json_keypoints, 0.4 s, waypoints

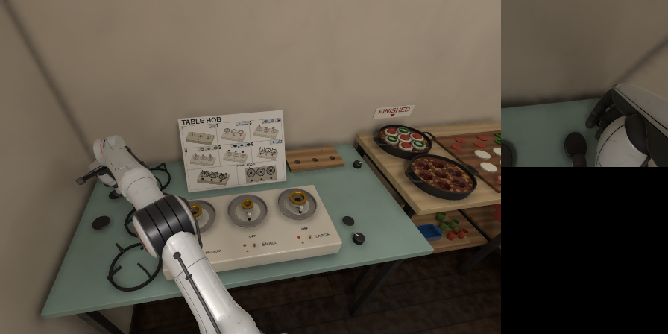R 780 438 35, 2 0 -100, 76 65 1, 31, tips 23 30 158, 23 103 159, 9 62 106, -14 57 94, -30 55 84. Base. Camera 11 35 762, 73 -15 -67, -20 -98 0
{"arm": {"points": [778.1, 438.2, 155.1, 761.0, 421.7, 34.8, 800.0, 454.6, 35.5], "thumb": [22.5, 30.0, 157.8], "index": [22.8, 102.8, 159.0], "middle": [9.0, 61.9, 105.7], "ring": [-13.8, 56.9, 93.6], "little": [-30.0, 55.2, 84.4]}, "base": [0.0, 0.0, 0.000]}

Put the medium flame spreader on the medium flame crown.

{"arm": {"points": [780.8, 438.1, 119.9, 763.7, 421.6, -0.4, 802.2, 454.3, 0.2], "thumb": [22.9, 30.3, 157.6], "index": [22.8, 102.6, 159.0], "middle": [9.0, 62.0, 105.2], "ring": [-13.8, 57.0, 92.8], "little": [-30.4, 55.1, 84.6]}, "base": [0.0, -0.3, 0.000]}
